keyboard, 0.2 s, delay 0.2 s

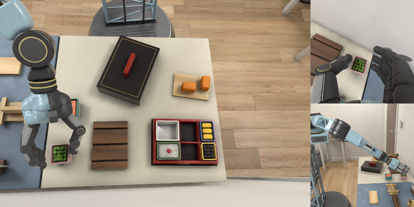R -226 619 64, 6 62 -78, -89 -31 -32, 58, tips 0 -42 176, 30 40 178, 0 40 178, -30 40 178. Camera 703, 7 94 32, 100 -7 0

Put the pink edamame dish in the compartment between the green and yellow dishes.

> a1 x1
